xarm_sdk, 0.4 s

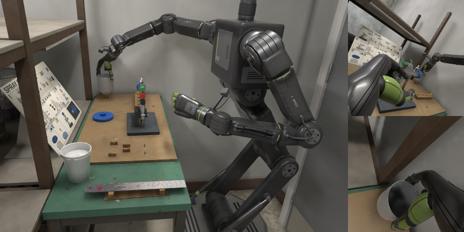R 606 -466 143, -1 0 -100, 71 -70 -1, 94, tips 15 -6 124, 24 102 125, 6 103 125, -10 40 66, -21 39 60. L 277 61 197, 7 -98 -16, -92 0 -39, 14, tips 16 -26 124, 15 -67 125, 7 -44 73, -10 -40 66, -22 -39 60. Base. Camera 477 998 534, -17 -90 -40, -98 17 4
right.set_servo_cartesian([606.2, -465.7, 142.9, -179.6, 0.1, 45.2])
right.set_gripper_position(835)
right.move_thumb(15.2, -6.5, 124.0)
right.move_index(23.8, 102.2, 125.3)
right.move_middle(6.2, 103.4, 125.3)
right.move_ring(-9.9, 40.0, 66.0)
right.move_little(-21.4, 39.3, 59.5)
left.set_servo_cartesian([277.5, 61.3, 197.2, -112.5, -65.0, -155.5])
left.set_gripper_position(126)
left.move_thumb(15.6, -26.1, 124.2)
left.move_index(15.2, -67.0, 125.5)
left.move_middle(6.7, -43.7, 73.5)
left.move_ring(-9.8, -40.1, 66.0)
left.move_little(-21.6, -38.9, 59.6)
base.move(0.0, 0.0, 0.0)

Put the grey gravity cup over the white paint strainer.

right.set_servo_cartesian([606.2, -465.8, 142.8, -179.6, 0.1, 45.2])
right.set_gripper_position(733)
right.move_thumb(15.1, -1.4, 124.2)
right.move_index(23.8, 99.8, 125.5)
right.move_middle(6.1, 94.6, 124.9)
right.move_ring(-9.9, 40.1, 65.3)
right.move_little(-21.2, 39.3, 59.5)
left.set_servo_cartesian([277.4, 61.1, 197.2, -112.4, -64.9, -155.6])
left.set_gripper_position(125)
left.move_thumb(15.4, -26.2, 124.2)
left.move_index(15.1, -66.7, 125.5)
left.move_middle(6.6, -44.0, 73.2)
left.move_ring(-9.8, -40.1, 66.2)
left.move_little(-21.4, -38.9, 59.6)
base.move(-0.2, -0.2, 0.0)
